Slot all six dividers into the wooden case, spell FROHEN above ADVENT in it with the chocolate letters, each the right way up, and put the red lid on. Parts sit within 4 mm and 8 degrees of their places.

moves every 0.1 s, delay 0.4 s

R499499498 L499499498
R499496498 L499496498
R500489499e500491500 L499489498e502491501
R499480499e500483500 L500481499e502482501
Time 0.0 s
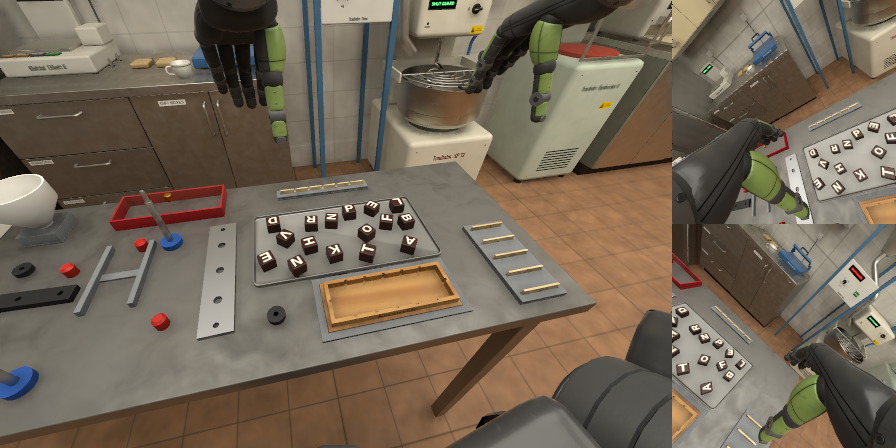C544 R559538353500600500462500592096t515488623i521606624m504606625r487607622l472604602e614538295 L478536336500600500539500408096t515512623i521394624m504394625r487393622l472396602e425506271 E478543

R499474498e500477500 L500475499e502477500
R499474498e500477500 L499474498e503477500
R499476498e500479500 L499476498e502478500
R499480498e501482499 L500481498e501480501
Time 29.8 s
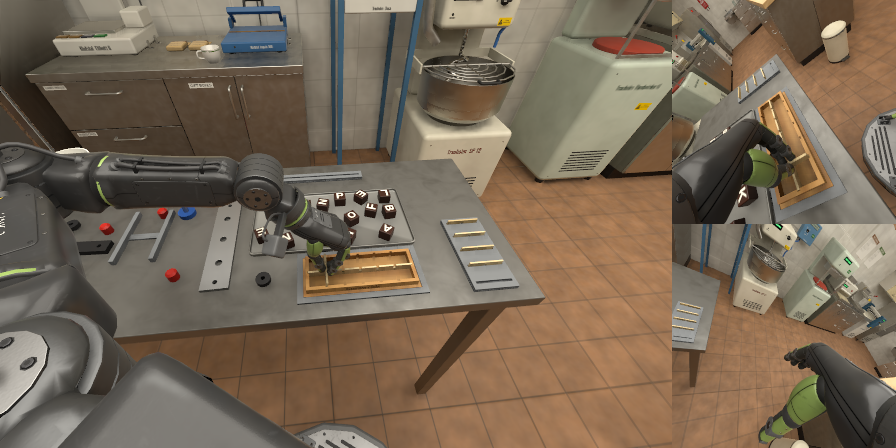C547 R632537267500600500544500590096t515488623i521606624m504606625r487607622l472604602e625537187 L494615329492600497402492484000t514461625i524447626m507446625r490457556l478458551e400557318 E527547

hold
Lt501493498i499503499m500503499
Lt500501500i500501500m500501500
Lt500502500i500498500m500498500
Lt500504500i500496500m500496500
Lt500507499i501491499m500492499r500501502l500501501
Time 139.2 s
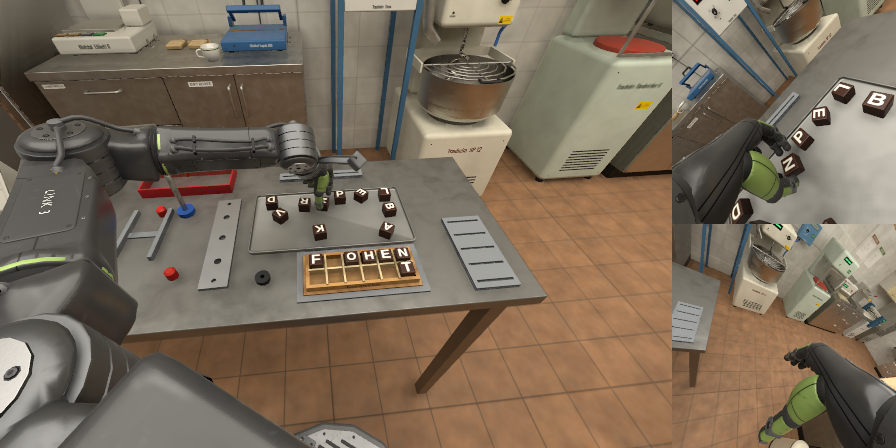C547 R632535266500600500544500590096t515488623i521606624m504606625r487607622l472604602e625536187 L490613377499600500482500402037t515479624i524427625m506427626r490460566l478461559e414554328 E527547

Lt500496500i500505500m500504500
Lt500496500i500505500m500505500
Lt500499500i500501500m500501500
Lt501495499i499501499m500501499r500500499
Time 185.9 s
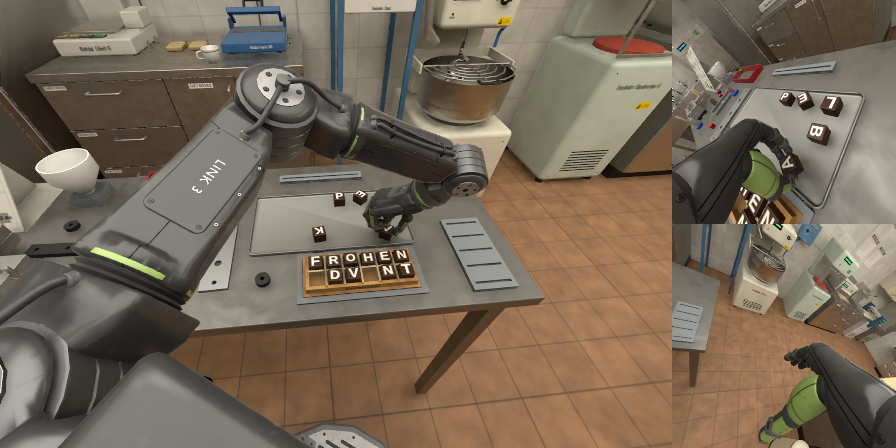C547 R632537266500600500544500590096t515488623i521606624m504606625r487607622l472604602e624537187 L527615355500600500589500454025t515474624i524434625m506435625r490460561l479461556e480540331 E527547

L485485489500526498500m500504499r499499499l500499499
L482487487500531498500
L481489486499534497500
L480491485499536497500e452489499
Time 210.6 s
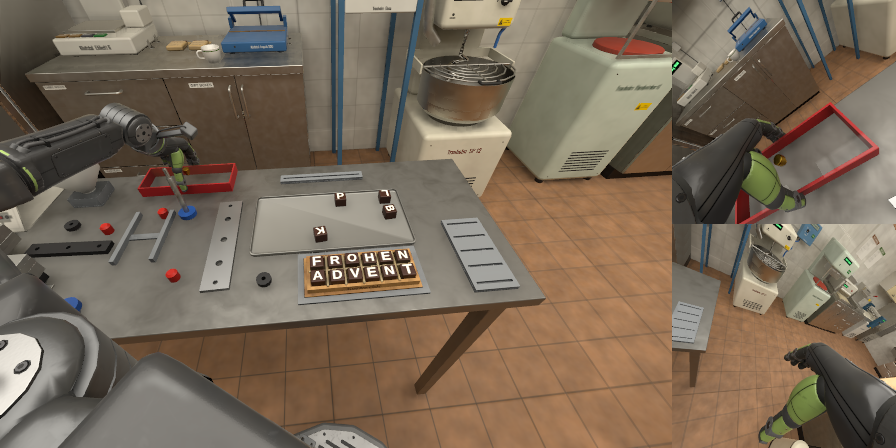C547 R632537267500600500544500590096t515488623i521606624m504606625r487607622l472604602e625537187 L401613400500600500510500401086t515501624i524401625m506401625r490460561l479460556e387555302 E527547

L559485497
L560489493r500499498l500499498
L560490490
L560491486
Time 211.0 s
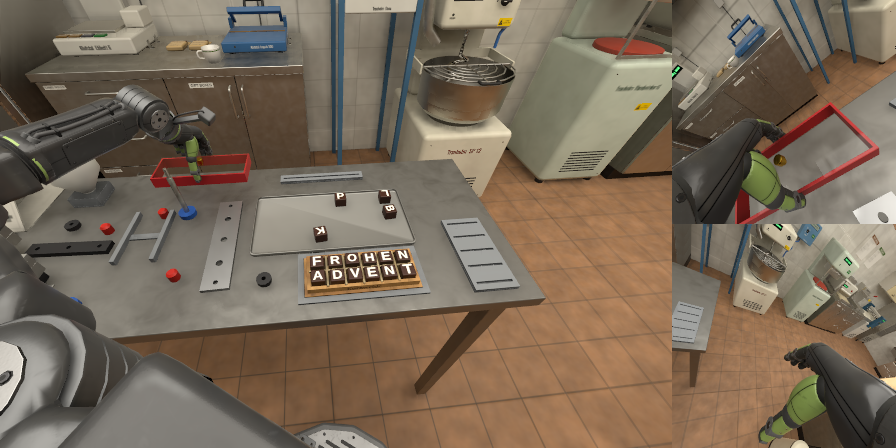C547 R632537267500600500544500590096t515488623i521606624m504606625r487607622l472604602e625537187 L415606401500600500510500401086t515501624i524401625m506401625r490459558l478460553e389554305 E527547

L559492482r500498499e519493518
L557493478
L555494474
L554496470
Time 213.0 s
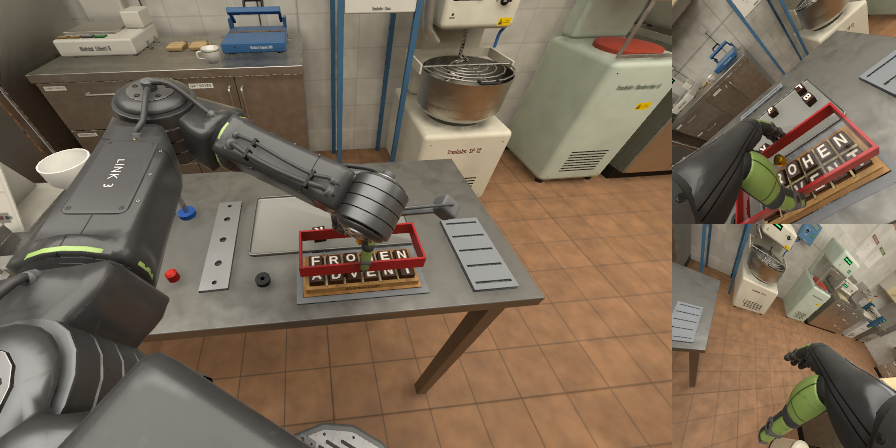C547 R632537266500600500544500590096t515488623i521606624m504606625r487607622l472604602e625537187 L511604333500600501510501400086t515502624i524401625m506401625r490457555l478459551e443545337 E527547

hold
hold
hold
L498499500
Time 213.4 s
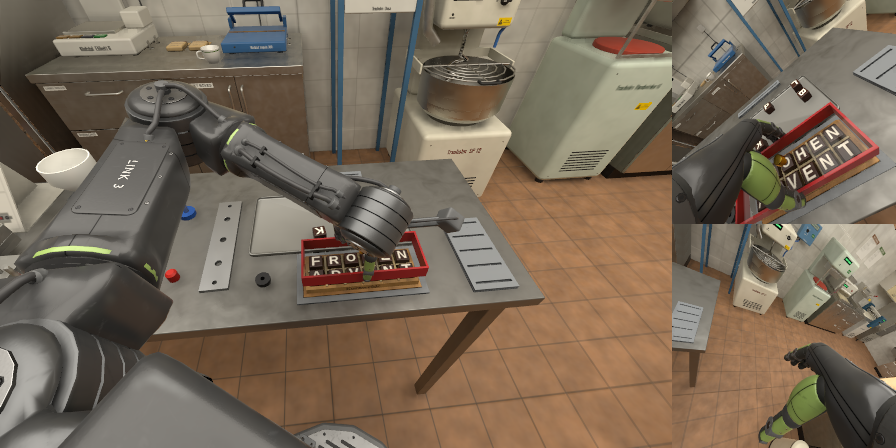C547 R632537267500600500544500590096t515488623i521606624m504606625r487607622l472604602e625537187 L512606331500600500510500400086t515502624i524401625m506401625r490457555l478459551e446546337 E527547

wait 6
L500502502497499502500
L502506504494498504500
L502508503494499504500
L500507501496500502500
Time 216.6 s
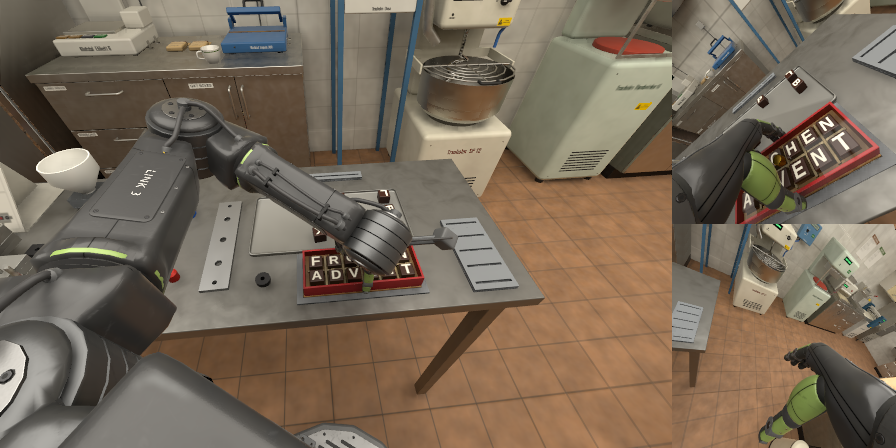C547 R632537267500600500544500590096t515488623i521606624m504606625r487607622l472604602e625537187 L512615331498600500511500401093t515505624i524397625m506397625r490457555l478459551e448551338 E527547

Lr500500502l500500502
Lr500500502
Lr500500502
Ll501500501
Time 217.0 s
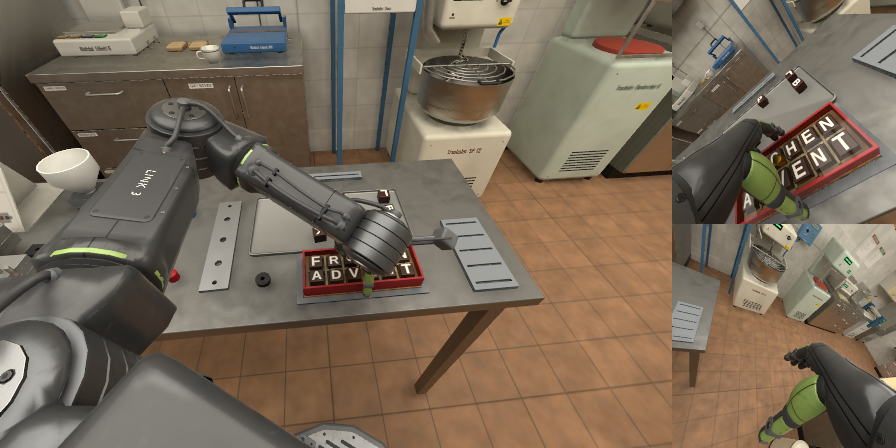C547 R632537267500600500544500590096t515488623i521606624m504606625r487607622l472604602e625537187 L512615331498600500511500401096t515512623i524394624m506394625r490459562l479460557e448551338 E527547

Lr500501501
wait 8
L498497499e503495499
L498493499
L499486500
L499477500e499480498
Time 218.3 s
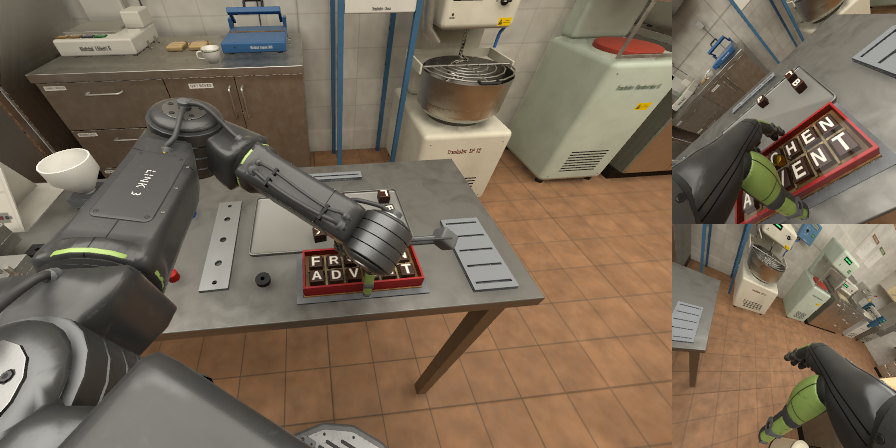C547 R632537267500600500544500590096t515488623i521606624m504606625r487607622l472604602e625537187 L512615331498600500511500401096t515512622i524394624m506394625r490460566l479460559e448551338 E527547

L497466499e498465495
L494457498e494456491
L486452495500500501500e485457489
L478452491e477458485
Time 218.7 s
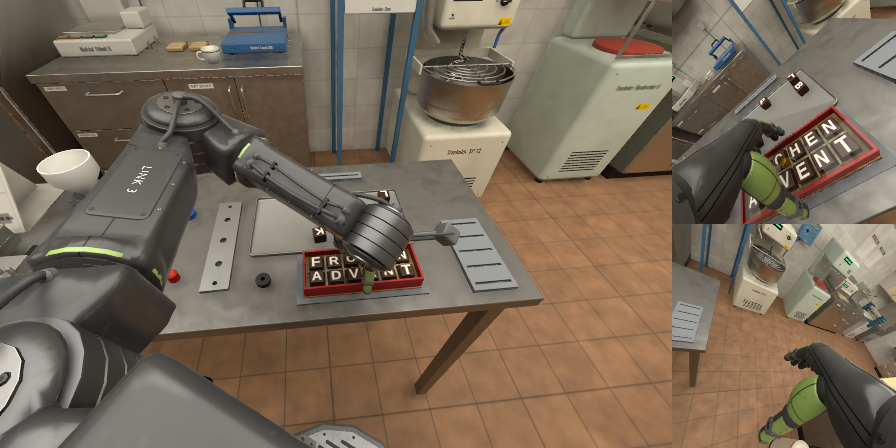C547 R632537266500600500544500590096t515488623i521606624m504606625r487607622l472604602e625538187 L512612331498600500511500401096t515512622i524394624m506394625r490460566l479460559e448549337 E527547

L473460489e472468484
L472471488e472476484
L475484489e477482486
L481494492e485490490
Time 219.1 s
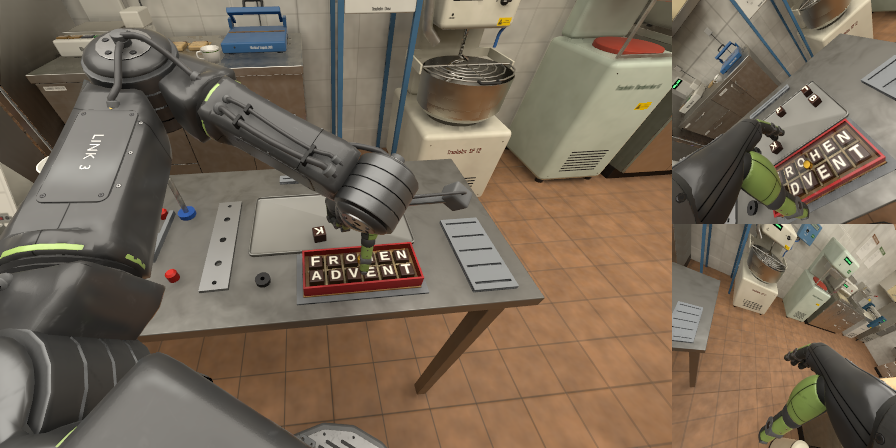C547 R632537266500600500544500590096t515488623i521606624m504606625r487607622l472604602e624538187 L508593329497600500511501401096t515512622i524394624m506394625r490460566l479460559e444532334 E527547

L489501496
L495503499
hold
hold
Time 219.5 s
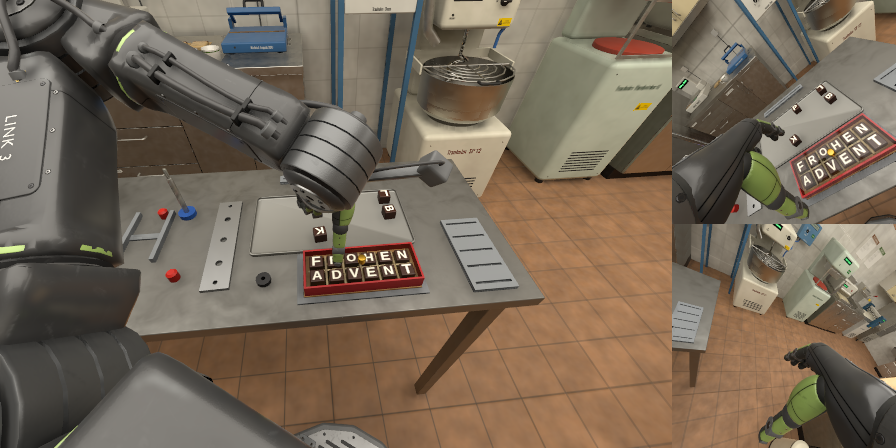C547 R632537267500600500544500590096t515488623i521606624m504606625r487607622l472604602e625537187 L498582324498600500511500401096t515512622i524394624m506394625r490460566l479460559e433520327 E527547

L499499499
hold
hold
hold
hold
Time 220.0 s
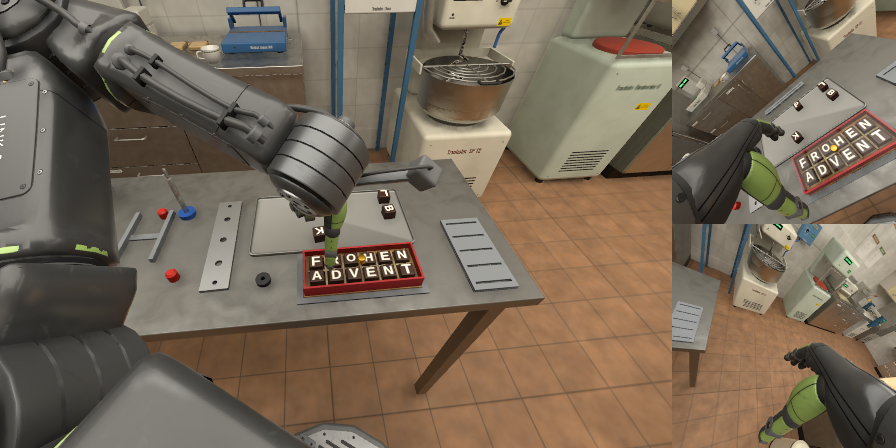C547 R632537267500600500544500590096t515488623i521606624m504606625r487607622l472604602e625537187 L496583324497600500511500401096t515512622i524394624m506394625r490460566l479460559e430520326 E527547

hold
hold
hold
hold
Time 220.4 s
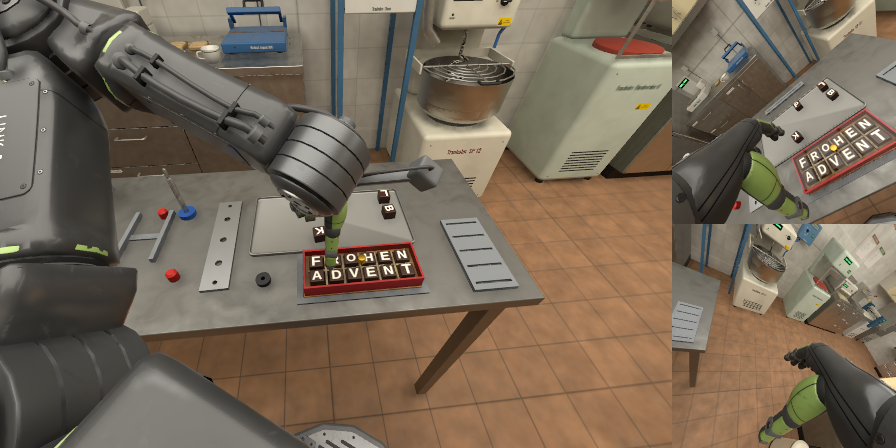C547 R632537267500600500544500590096t515488623i521606624m504606625r487607622l472604602e625537187 L496583324497600500511500401096t515512622i524394624m506394625r490460566l479460559e431520327 E527547

hold
hold
hold
hold
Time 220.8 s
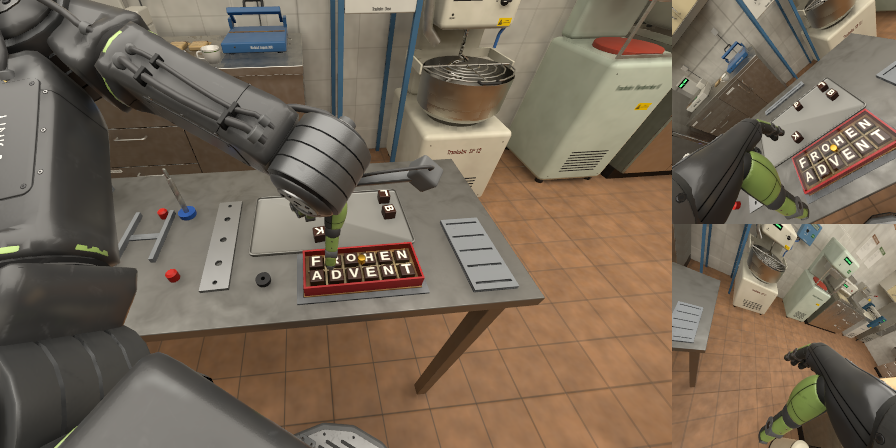C547 R632537267500600500544500590096t515488623i521606624m504606625r487607622l472604602e625537187 L496583324497600500511500401096t515512622i524394624m506394625r490460566l479460559e431520327 E527547

hold
hold
hold
hold
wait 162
done
